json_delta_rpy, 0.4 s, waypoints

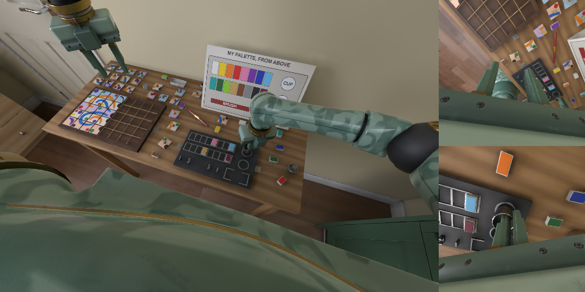R 420 -6 52, 1 0 -100, 50 -86 1, 6. L 392 410 297, -1 0 -100, 65 -76 0, 44. Base. Camera 117 20 583, 44 15 -88, 31 -95 0

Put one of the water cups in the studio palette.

{"right": {"position": {"x": -0.9, "y": -1.3, "z": -17.7}, "grip": 0.00}, "left": {"position": {"x": -0.1, "y": 0.0, "z": 0.0}}}
